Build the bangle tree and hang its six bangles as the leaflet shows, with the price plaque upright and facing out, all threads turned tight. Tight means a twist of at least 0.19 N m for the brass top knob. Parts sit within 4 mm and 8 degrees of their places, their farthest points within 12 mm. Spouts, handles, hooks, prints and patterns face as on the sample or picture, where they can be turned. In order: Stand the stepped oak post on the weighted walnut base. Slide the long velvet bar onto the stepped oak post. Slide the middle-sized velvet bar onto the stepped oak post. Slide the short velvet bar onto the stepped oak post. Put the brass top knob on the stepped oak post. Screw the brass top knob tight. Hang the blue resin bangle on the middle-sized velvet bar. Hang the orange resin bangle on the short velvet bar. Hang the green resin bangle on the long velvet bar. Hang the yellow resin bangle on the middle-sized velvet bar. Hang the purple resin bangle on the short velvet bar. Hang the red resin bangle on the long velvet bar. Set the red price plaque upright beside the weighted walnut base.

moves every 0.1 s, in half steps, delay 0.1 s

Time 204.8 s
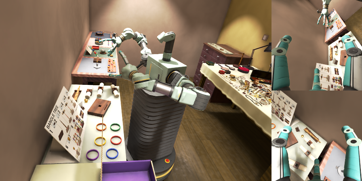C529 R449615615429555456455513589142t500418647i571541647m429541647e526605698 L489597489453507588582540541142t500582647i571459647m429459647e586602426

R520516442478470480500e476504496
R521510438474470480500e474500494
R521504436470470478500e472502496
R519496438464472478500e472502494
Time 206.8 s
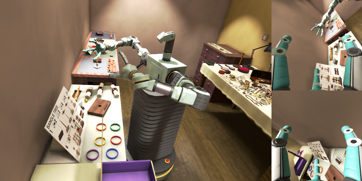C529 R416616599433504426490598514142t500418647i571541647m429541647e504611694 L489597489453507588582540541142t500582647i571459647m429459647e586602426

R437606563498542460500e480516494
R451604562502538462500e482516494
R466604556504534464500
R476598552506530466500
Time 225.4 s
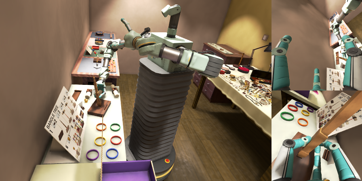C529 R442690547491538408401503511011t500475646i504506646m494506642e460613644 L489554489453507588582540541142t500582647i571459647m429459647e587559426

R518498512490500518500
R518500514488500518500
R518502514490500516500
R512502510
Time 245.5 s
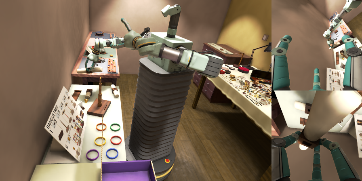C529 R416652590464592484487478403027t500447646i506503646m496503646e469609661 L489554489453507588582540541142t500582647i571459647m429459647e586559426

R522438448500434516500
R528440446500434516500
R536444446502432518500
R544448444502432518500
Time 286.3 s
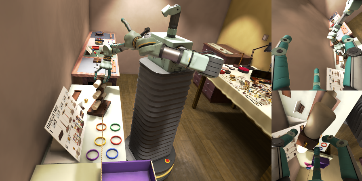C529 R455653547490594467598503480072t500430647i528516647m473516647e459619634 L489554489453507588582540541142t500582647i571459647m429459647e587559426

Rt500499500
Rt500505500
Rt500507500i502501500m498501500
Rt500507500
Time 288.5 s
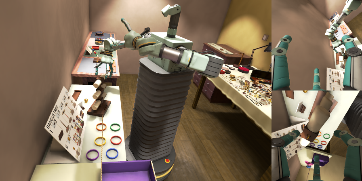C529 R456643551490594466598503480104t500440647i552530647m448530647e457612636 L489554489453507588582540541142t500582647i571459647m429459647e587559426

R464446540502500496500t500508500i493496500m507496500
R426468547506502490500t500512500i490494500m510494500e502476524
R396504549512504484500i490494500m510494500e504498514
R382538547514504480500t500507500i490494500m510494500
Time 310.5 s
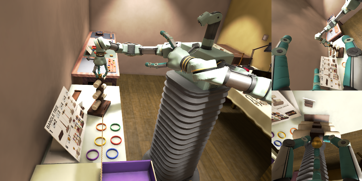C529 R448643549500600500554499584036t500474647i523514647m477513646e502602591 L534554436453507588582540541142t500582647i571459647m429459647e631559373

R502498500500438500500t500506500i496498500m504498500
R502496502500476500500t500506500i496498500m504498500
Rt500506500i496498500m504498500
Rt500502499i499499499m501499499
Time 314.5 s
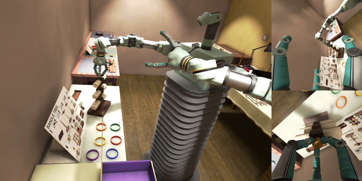C529 R449643549500600500411500454022t500483646i518510646m483510646e502586597 L534554436453507588582540541142t500582647i571459647m429459647e632559373

R506494496500632500500
R504494496500632500500
R504492496500632500500
R502494496500632500500
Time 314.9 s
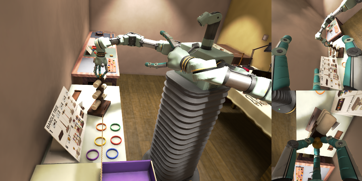C529 R449644549500600500405500530022t500483646i518510646m483510646e502582597 L534554436453507588582540541142t500582647i571459647m429459647e632559373

R502494496500632500500
R502494498500632500500
R502494498500626500500
R502492500500590500500
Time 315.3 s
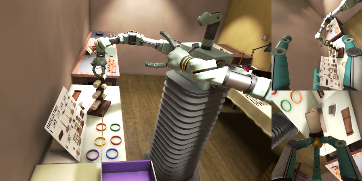C529 R449644548500600500453500589022t500483646i518510646m483510646e501579596 L534554436453507588582540541142t500582647i571459647m429459647e632559373

hold
Rt500528482m535480472
hold
hold
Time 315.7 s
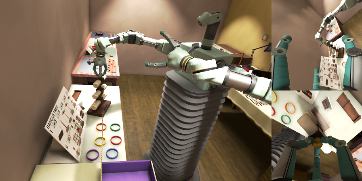C529 R448644548500600500482500598022t500483646i518510646m483510646e501578595 L534554436453507588582540541142t500582647i571459647m429459647e632559373

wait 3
R504492498
hold
hold
Rt500515493i480489489m519489489
Rt500500499i499500500m501500500
Rt500498500i501501500m499501500
R504492500t500498500i502501500m498501500
Rt500497499i502501499m498501499
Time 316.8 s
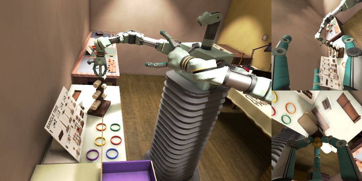C529 R448643548500600500481500598027t500480646i520512647m481512646e501577595 L534554436453507588582540541142t500582647i571459647m429459647e632559373

Rt500492500i505503500m495503500
Ri505503500m494503500
Rm496502501
Ri501500500
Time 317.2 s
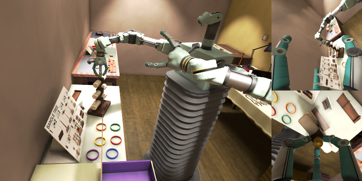C529 R449643548500600500481500598039t500473646i524514646m477514646e501577595 L534554436453507588582540541142t500582647i571459647m429459647e631559373

Rt500499500
R502498502
R502496506
R502496506500478500500
R502496506500436500500
R502498502500396500500
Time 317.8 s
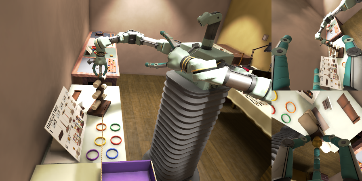C529 R448643549500600500475500597040t500472646i525514646m476514647e501577595 L534554436453507588582540541142t500582647i571459647m429459647e631559373

R502498502500376502500
R502498500500370500500
R504496500500368500500
R504498500500368500500
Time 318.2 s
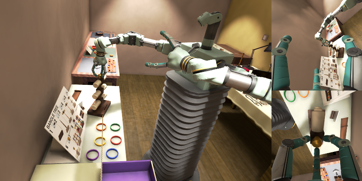C529 R448643549500600500412500548040t500472646i525514646m476514647e501581596 L534554436453507588582540541142t500582647i571459647m429459647e631559373

R504498500500368500500
R502498500500368500500
R502496500500368500500
R502496500500368500500
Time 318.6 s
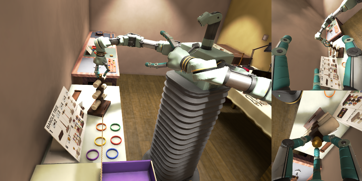C529 R448643549500600500402500482040t500472646i525514646m476514647e502584596 L534554436453507588582540541142t500582647i571459647m429459647e631559373

R502496500500368500500
R502498500500368500500
R502498500500368500500
R504498502500368500500
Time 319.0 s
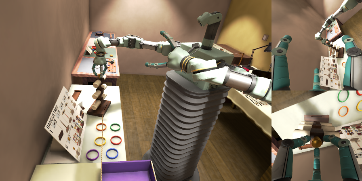C529 R448643549500600500444500417040t500472646i525514646m476514647e501587595 L534554436453507588582540541142t500582647i571459647m429459647e631559373

R504498502500368500500
R504496500500368500500
R502496500500368500500
R502496500500368502500
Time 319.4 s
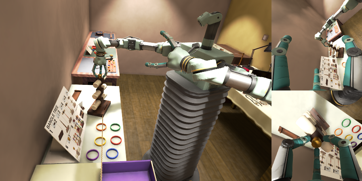C529 R448643549501600500528500404040t500472646i525514646m476514647e501591595 L534554436453507588582540541142t500582647i571459647m429459647e631559373

R502498500500368502500
R504498500500368500500
R502498500500368500500
R502498500500368500500
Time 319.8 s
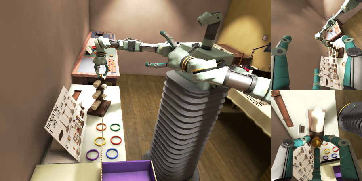C529 R448643549501600500583500444040t500472646i525514646m476514647e502594594 L534554436453507588582540541142t500582647i571459647m429459647e631559373

R502496502500368500500
R504496502500368500500
R504496500500368500500
R504498500500368502500
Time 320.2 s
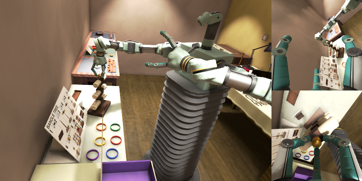C529 R448643549501600500598499519040t500472646i525514646m476514647e501598593 L534554436453507588582540541142t500582647i571459647m429459647e631559373

R502498500500368502500
R502498502500368500500t500504500i496498500m504497500
R502498500500368500500
R504498500500390500500m504497500
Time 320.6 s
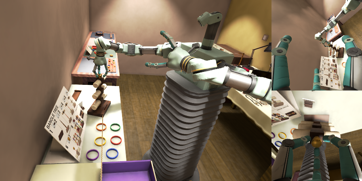C529 R448643549500600500556500583037t500474646i523513646m477513647e502602591 L534554436453507588582540541142t500582647i571459647m429459647e631559373

R504496500500432500500t500504501i496498501m505497500
Rt500504501i496498501m505497500
Rt500504500i496498500m505497500
Rt500506500i494497500m505497500
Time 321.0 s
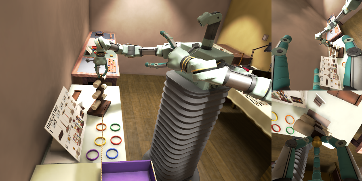C529 R448643549500600500519500598027t500478647i519511647m482510647e502604590 L534554436453507588582540541142t500582647i571459647m429459647e631559373

Rt500507497i491495496m509495496
Rt500519490i476486485m523487485
Rt500528482i465480472m534480472
Rt500530481i463479469m536479469
hold
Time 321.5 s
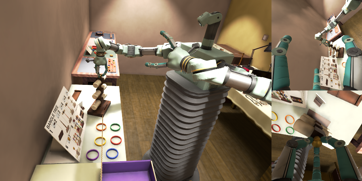C529 R448643549500600500520500598022t500481646i517510647m484509646e502604590 L534554436453507588582540541142t500582647i571459647m429459647e631559373

Rm535480470
hold
hold
R502496502
R502498502
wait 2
R502498500500544500500
R502498500500588500500
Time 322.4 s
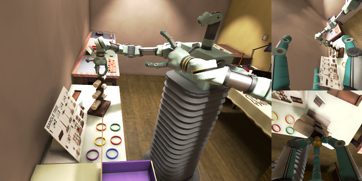C529 R448643549500600500520500598022t500481646i517510647m484509646e502604590 L534554436453507588582540541142t500582647i571459647m429459647e632559373

R502498500500622500500
R502498502500630500500
R500498500500632500500
R500498500500632500500e496482498
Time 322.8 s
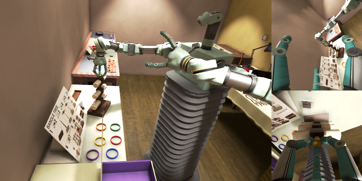C529 R448643549501600500583499555022t500481646i517510647m484509646e501599592 L534554436453507588582540541142t500582647i571459647m429459647e631559373

R500498502500632500500
R502498502500632500500
R502498502500632500500
R502498502500632500500t500528483i464478470m536481470
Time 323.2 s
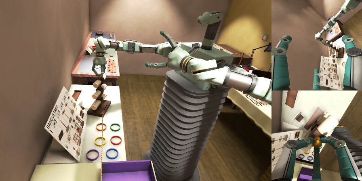C529 R448643549501600500599499490022t500481646i517510647m484509646e501597593 L534554436453507588582540541142t500582647i571459647m429459647e631559373

R502498502500632500500
R502498502500632500500
R502498502500632500500
R502498502500632500500
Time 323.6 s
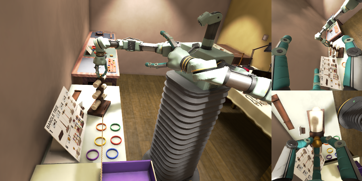C529 R448643549501600500563499422022t500481646i517510647m484509646e501593594 L534554436453507588582540541142t500582647i571459647m429459647e631559373

R502498502500632500500
R502498502500632500500
R504498502500632500500
R504498502500632500500
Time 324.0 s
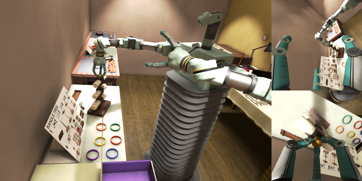C529 R448643549501600499490500401022t500481646i518510647m485509646e501590595 L534554436453507588582540541142t500582647i571459647m429459647e631559373

R504498502500632500500
R504498502500632500500
R504498502500632500500
R504498502500632500500
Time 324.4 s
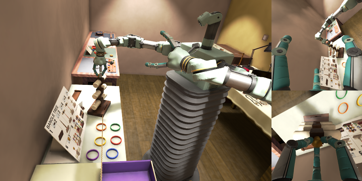C529 R448643549500600499422500437022t500481646i518510647m485509646e502586596 L534554436453507588582540541142t500582647i571459647m429459647e631559373

R504498500500632500500
R504498500500632500500
R504498500500634500500
R504498500500634500500
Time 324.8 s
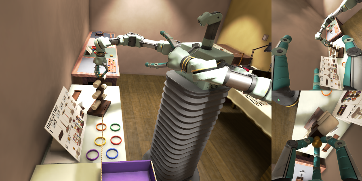C529 R448643549500600500401500510022t500481646i518510647m485509646e502583596 L534554436453507588582540541142t500582647i571459647m429459647e631559373

R504498500500632500500
R504498498500632500500
R504498498500632500500
R502498498500626500500
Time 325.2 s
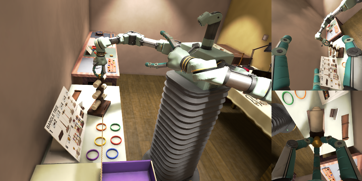C529 R449643549500600500445500584022t500481646i518510647m485509646e502579596 L534554436453507588582540541142t500582647i571459647m429459647e631559373

R502498500500588500500
R502498500500546500500
hold
hold
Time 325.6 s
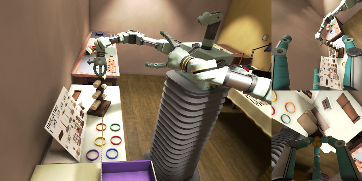C529 R448643549500600500481500598022t500481646i518510647m485509646e501578595 L534554436453507588582540541142t500582647i571459647m429459647e631559373

hold
Rt500522488i470483479m529484479
Rt500508497i489494495m511494495
Rt500499500i501500500m499500500
Rt500498500i502501500m498501500
Rt500497500i502501500m498501500
Rt500496500i503501500m497502500
